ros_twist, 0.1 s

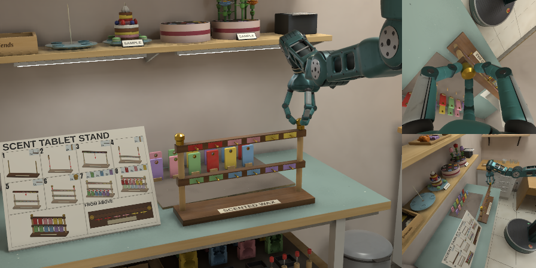R 640 -87 258, -21 18 -96, -31 92 24, 26, tips 0 -24 152, 18 10 152, -18 10 152. Base. Camera -701 700 667, 91 -31 -28, -33 -94 -3

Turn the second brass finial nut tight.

twist: {linear: {x: -0.005, y: -0.004, z: -0.001}, angular: {x: -0.06, y: 0.09, z: -2.05}}
gripper: {position: 0.011}
thumb: {thumb_x: 0.000, thumb_y: 0.000, thumb_z: 0.000}
index: {index_x: 0.000, index_y: 0.000, index_z: 0.000}
middle: {middle_x: 0.000, middle_y: 0.000, middle_z: 0.000}
cmd_vel: {linear: {x: 0.000, y: 0.000}, angular: {z: 0.00}}
